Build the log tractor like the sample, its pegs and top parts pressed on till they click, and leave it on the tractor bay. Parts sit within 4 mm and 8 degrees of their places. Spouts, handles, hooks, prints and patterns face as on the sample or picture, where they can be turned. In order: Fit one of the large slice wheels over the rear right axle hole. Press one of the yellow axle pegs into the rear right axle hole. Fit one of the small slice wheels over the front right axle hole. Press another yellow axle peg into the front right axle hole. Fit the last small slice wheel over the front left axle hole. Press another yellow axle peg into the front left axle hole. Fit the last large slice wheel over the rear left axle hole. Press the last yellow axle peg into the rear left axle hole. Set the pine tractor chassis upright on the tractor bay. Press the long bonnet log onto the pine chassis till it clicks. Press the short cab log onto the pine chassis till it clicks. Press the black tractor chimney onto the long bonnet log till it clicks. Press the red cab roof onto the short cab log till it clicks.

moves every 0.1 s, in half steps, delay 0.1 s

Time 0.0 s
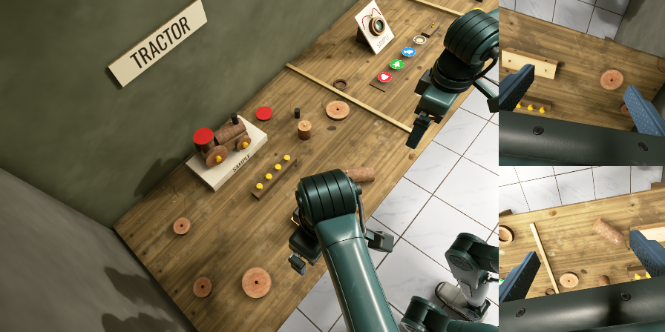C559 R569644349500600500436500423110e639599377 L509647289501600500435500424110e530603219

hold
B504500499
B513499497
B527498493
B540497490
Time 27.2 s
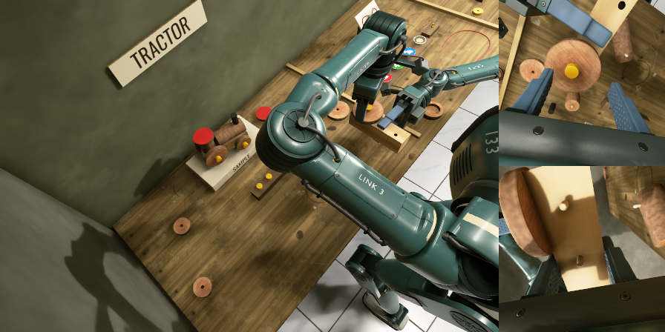C559 R553671364426500433500600500047e669670413 L543656373501600500453501412068e498594313

L416514437500478500500e457514413
L417518436499478501500e462518413
L417522436499478501500e469522411
L420524433500478500500e475524408
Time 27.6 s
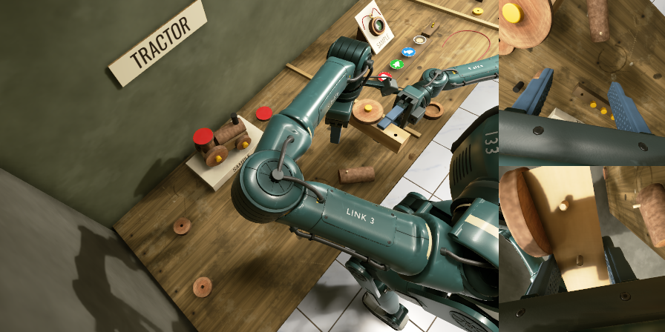C559 R553671364426500433500600500047e669670413 L526658359501600501467501405068e489596294

L423528433500478500500e481530411
L424532432499476501500e486534414
L426534433497478500500e493532415
L424534432499478501500
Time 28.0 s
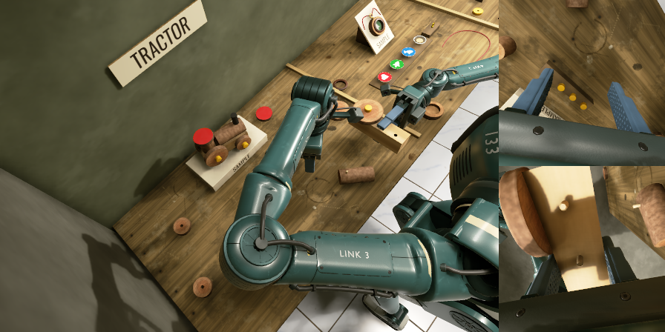C559 R553671364426500433500600500047e669670413 L509665345501600501484501401068e485603274

L424534432499478501500
L424534432499478501500
L424532434499478501500
L426532433499478501500
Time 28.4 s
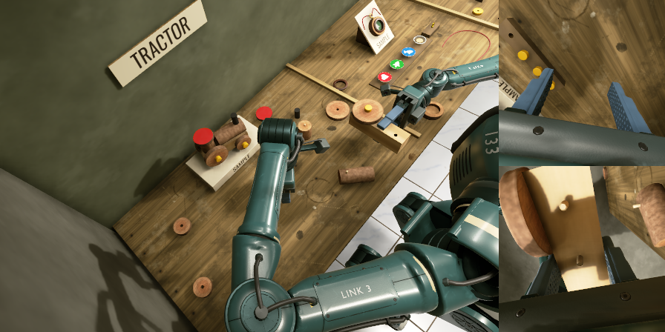C559 R553671364426500433500600500047e669670413 L493672330501600501501501400068e486611255

L424534432499478501500
L426534430499478501500
L426532433500478500500e521520456
L426534433500478500500
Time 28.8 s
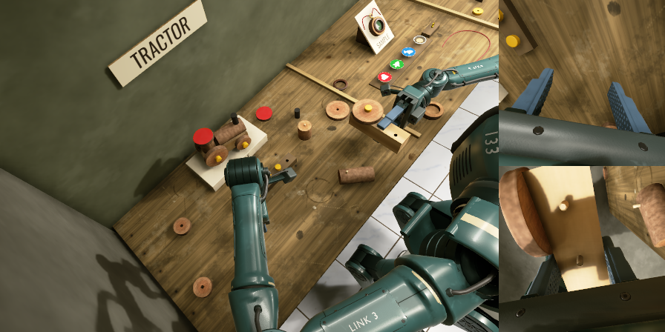C559 R553671364426500433500600500047e669670413 L476680315501600500518500402068e490619241

L426534433499478501500
L427534431499478501500
L427532434499478501500
L426532433499478501500
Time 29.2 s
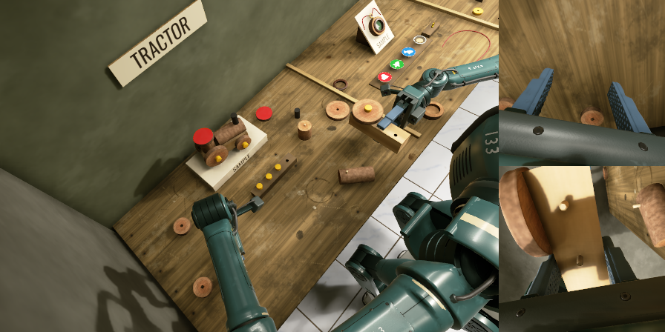C559 R553671364426500433500600500047e669670413 L460687300501600500534500406068e494623234

L427532434499478501500
L426532433500478503500
L437528444501482501500
L451522455500486500500
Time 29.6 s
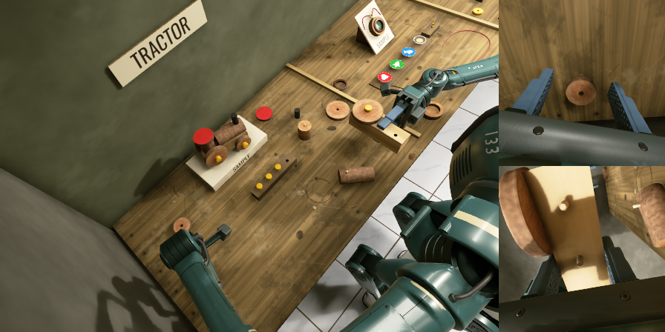C559 R553671364426500433500600500047e669670413 L444694285500600500550500413068e495625232

L473512476499492501500
hold
L500500500
hold
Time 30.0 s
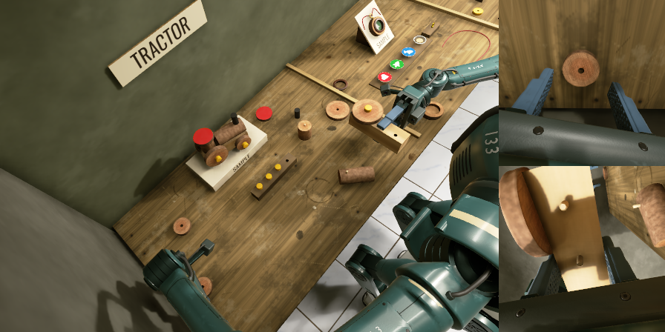C559 R553671364426500433500600500047e669670413 L437697279500600500556500417068e494625233

L500502500
L501520504
L504538507
L503540506
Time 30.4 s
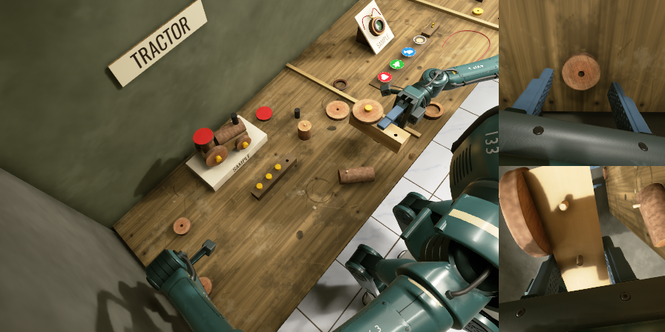C559 R553671364426500433500600500047e669670413 L437701279500600500555500417068e494625234

L501532501
L500516500
hold
hold
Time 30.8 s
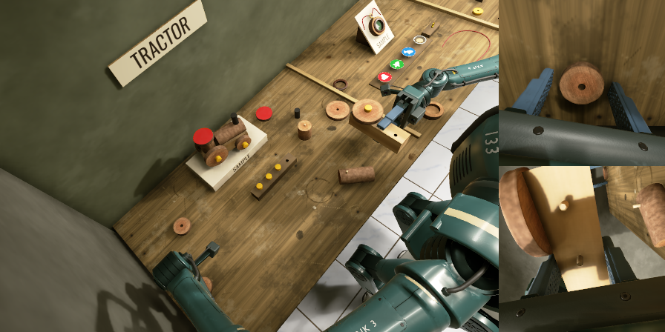C559 R553671364426500433500600500047e669670413 L438706280500600500556500417068e493626236

hold
L500500500500500500460
L500500500500500500460
L500500500500500500460
L500500500500500500460
L500500500500500500460
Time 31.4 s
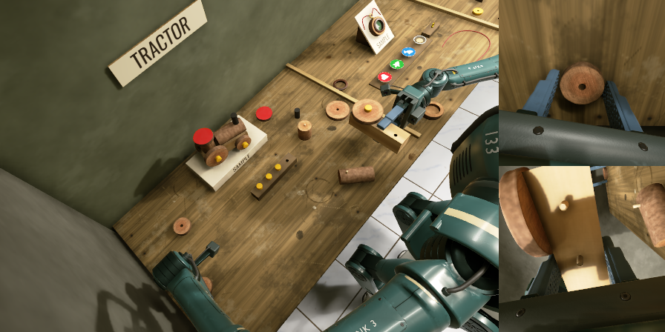C559 R553671364426500433500600500047e669670413 L438706280500600500556500417051e493626236

L500500500500500500490
L500492500500500500490
L500480500500500500490
L511462508500502500500
